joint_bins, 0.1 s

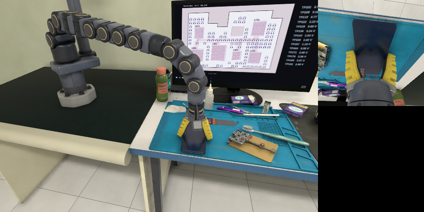R joints -7 33 -5 1 -1 27 -106, 570 156 20, 0 1 -100, -83 -56 -1, 62. Camera 852 -226 395, -66 56 -50, 67 74 -5

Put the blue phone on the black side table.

129 126 128 131 129 126 128 156
